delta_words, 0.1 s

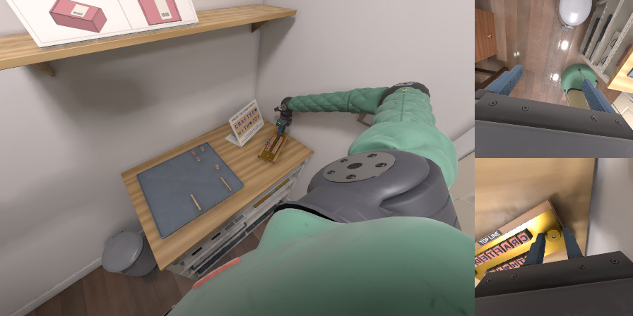R 299 734 854, 0 100 0, 70 0 71, 34. L -685 497 -29, 0 100 0, 78 0 62, 110. Base. Head -38 49. Camera 782, 0 76 65, 100 0 0

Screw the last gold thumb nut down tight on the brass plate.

R left 1 ccw 22 L right 0 B500500500 E501500
